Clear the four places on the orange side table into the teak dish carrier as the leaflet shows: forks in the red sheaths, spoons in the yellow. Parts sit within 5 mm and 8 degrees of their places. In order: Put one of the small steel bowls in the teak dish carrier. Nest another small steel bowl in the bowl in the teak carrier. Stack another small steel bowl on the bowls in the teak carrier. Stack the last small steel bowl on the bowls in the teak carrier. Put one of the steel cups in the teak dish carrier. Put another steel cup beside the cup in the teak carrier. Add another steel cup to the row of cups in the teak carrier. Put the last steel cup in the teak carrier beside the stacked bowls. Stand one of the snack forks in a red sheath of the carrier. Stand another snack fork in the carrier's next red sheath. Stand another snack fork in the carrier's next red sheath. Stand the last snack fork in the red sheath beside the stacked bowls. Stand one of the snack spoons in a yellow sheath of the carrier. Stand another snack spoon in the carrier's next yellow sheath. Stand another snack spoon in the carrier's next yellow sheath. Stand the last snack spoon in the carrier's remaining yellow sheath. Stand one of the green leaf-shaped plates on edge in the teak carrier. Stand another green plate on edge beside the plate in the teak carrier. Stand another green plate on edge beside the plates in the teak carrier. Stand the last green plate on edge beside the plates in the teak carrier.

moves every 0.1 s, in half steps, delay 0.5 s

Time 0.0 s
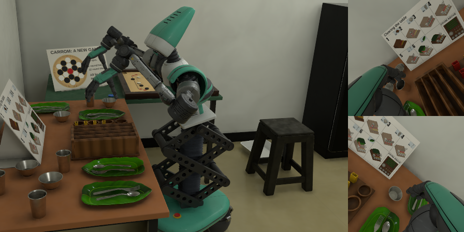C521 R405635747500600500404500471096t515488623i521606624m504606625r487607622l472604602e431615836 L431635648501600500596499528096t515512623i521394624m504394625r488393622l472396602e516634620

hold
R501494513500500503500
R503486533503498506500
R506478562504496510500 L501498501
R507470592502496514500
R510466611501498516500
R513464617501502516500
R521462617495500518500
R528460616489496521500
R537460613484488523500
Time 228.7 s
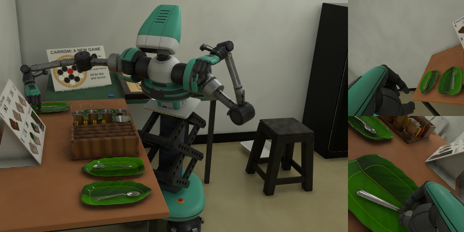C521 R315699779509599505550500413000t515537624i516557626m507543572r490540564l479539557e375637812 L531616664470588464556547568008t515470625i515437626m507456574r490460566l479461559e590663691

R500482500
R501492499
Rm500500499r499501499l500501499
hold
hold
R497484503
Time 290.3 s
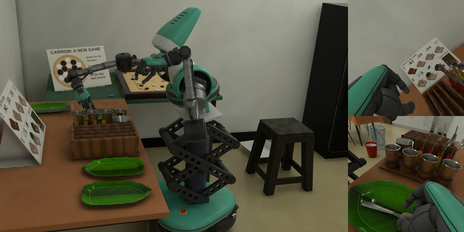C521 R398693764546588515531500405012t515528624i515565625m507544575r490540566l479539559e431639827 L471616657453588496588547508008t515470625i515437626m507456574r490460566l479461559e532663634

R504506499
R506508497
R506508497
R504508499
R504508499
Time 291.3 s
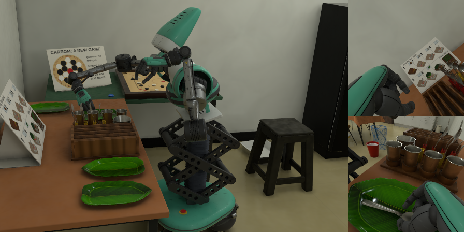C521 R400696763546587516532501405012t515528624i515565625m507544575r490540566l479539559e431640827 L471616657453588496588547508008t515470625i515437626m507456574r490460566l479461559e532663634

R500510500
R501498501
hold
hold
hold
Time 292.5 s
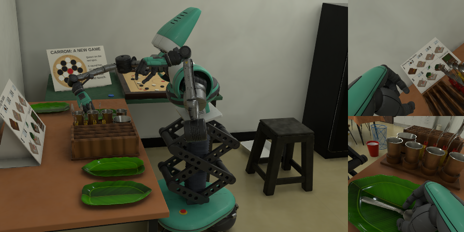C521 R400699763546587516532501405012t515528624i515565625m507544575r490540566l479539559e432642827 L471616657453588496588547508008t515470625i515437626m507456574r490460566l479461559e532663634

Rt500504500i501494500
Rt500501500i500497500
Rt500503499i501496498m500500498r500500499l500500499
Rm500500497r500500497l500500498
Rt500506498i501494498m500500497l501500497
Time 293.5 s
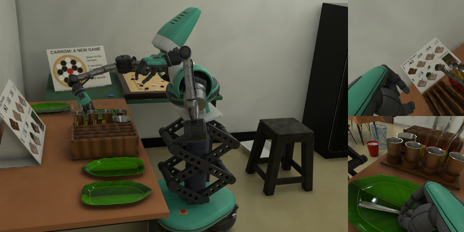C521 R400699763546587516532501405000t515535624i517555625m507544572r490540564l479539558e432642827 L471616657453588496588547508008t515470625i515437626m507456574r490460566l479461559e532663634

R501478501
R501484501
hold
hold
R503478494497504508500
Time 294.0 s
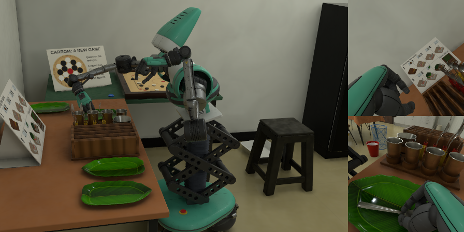C521 R400698763546587516532501405000t515536624i516555626m507544568r490541561l478540556e432642827 L471616657453588496588547508008t515470625i515437626m507456574r490460566l479461559e532663634

R508454488494508517500
R517428474490512531500
R526412457487514542500e526450563
R537404446485516549500e530446562
R543404441485516552500e529448549
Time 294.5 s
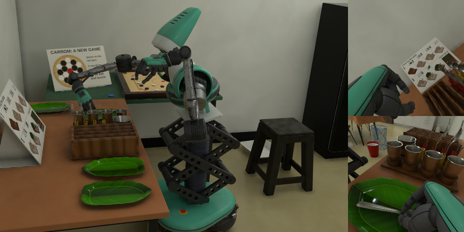C521 R400696763545588516532501405000t515536624i516555626m507544568r490541561l478540556e432641828 L471616657453588496588547508008t515470625i515437626m507456574r490460566l479461559e532663634

R546408435487514553500
R548410431485512555500
R551420428485508555500
R551426423485504555500
R547436418485502555500
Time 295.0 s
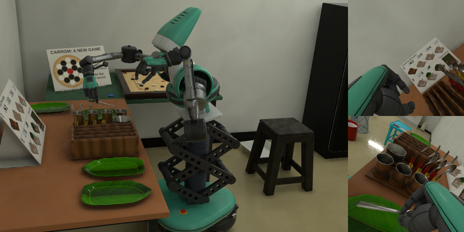C521 R405675752513599502520499402000t515536624i516555626m507544568r490541561l478540556e437630843 L471616657453588496588547508008t515470625i515437626m507456574r490460566l479461559e532663634

R543448414485498555500e490448452
R536464412487496553500
R527484412487494550500
R517510416486494543500
R508530424486496538500
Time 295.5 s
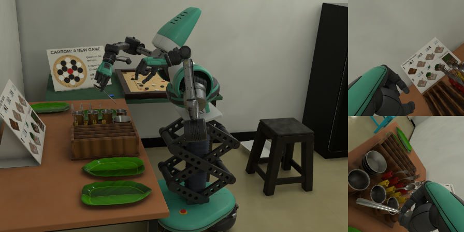C521 R416652732462592489514494401000t515536624i516555626m507544568r490541561l478540556e441618845 L471616657453588496588547508008t515470625i515437626m507456574r490460566l479461559e532663634

R502540446491496525500
R498540472495498513500
R495526491497500506500
R497510500
hold
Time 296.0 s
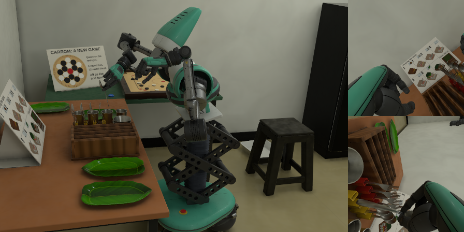C521 R424647708427564476523490403000t515536624i516555626m507544568r490541561l478540556e436610828 L471616657453588496588547508008t515470625i515437626m507456574r490460566l479461559e532663634

Rt502504499r500500499l501500499
hold
hold
R499500501
hold
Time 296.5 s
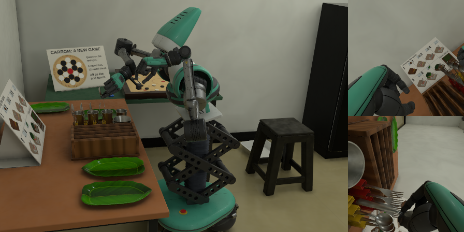C521 R424653702422556472526488404000t515536624i516555626m507544568r490541561l478540556e432616820 L471616657453588496588547508008t515470625i515437626m507456574r490460566l479461559e532663634

Rt499504499
R500500500
hold
hold
R500502500501500504500
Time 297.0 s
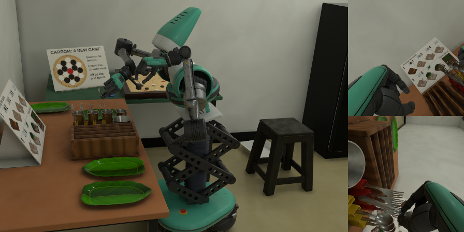C521 R423653703422556472526488404000t516536624i516555626m507544568r490541560l479540555e432616821 L471616657453588496588547508008t515470625i515437626m507456574r490460566l479461559e532663634

R501504499503500506500
R503506500504500507500
R503508500503502509500
R501508499504502510500
R501508499504500510500
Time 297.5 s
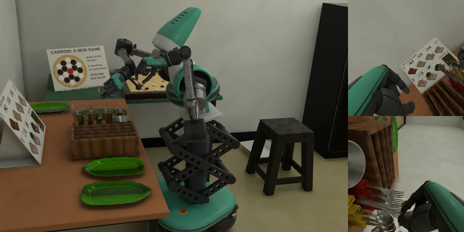C521 R423653703422556472526488404000t515535624i516555626m507544568r490541560l479540555e432617821 L471616657453588496588547508008t515470625i515437626m507456574r490460566l479461559e532663634

R501506499503500509500
R503508500501500507500
R501508501
R500508500
R500508500e500496497
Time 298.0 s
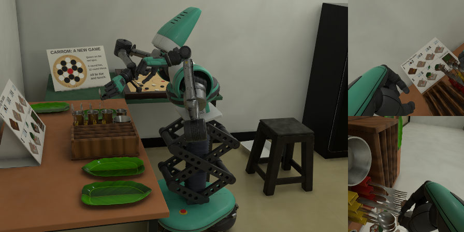C521 R423655702417550474526493404000t515535624i516555626m507544568r490541560l479540555e431617818 L471616657453588496588547508008t515470625i515437626m507456574r490460566l479461559e532663634

R500508500e500498497
hold
hold
hold
hold
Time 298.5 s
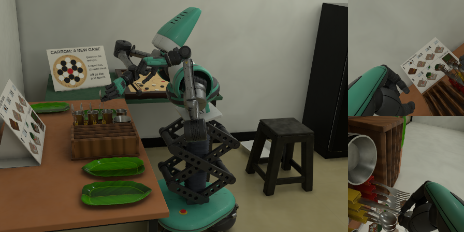C521 R423658702415547474526495404000t515535624i516555626m507544568r490541560l479540555e431618817 L471616657453588496588547508008t515470625i515437626m507456574r490460566l479461559e532663634

hold
R503500500
hold
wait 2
R500516500500500503500
R503532500498500504500
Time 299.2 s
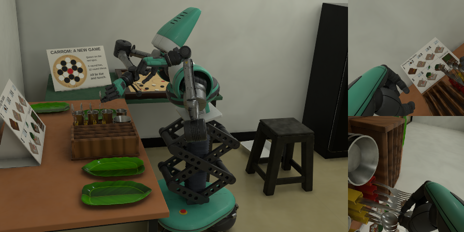C521 R423658702415547475526495404000t515535624i516555626m507544568r490541560l479540555e431618817 L471616657453588496588547508008t515470625i515437626m507456574r490460566l479461559e532663634

R503542500497500503500
R501544501497502503500
R501542501
R504536502
R504524502e499512496
R504516502e499504499
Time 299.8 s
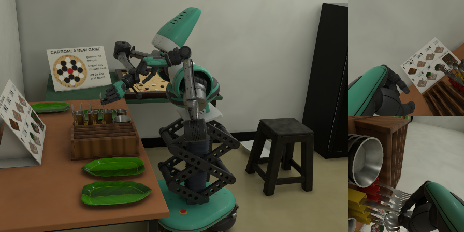C521 R424662702415545474527495404000t515535624i516555626m507544568r490541560l479540555e430621816 L471616657453588496588547508008t515470625i515437626m507456574r490460566l479461559e532663634

hold
hold
R497498500
R493500498
R490500498
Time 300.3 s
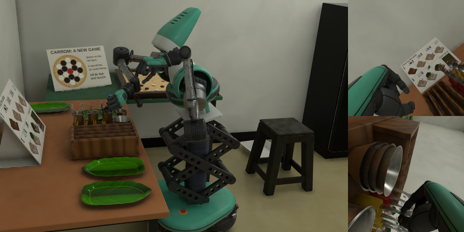C521 R425672703414544474526494404000t515535624i516555626m507544568r490541560l479540555e429628814 L471616657453588496588547508008t515470625i515437626m507456574r490460566l479461559e532663634

R492500497
R496498498
Rt502505499
hold
hold
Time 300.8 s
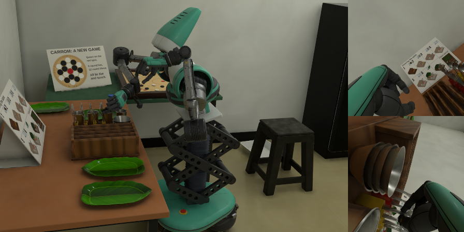C521 R424673702414544474526494404000t515535624i516555626m507544568r490541560l479540555e429628814 L471616657453588496588547508008t515470625i515437626m507456574r490460566l479461559e532663634

R508500503499500501500
R515500505
R511502503
hold
R496502498
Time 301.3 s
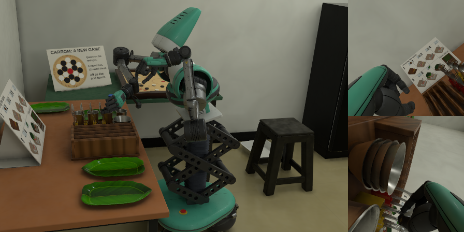C521 R423673702414544474526494404000t516536624i516555626m507544568r490541560l479540555e429628815 L471616657453588496588547508008t515470625i515437626m507456574r490460566l479461559e532663634

R490502498
R490502498
R492500500
R494500500
hold
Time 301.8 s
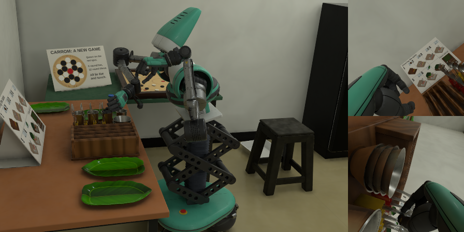C521 R425673703414543474526494404000t516536624i516555626m507544568r490541560l479540555e429629815 L471616657453588496588547508008t515470625i515437626m507456574r490460566l479461559e532663634

Rt500505499
R500500500
Rt500503499i501496499
Rt500501500i500499500
Rt501499500i500501500
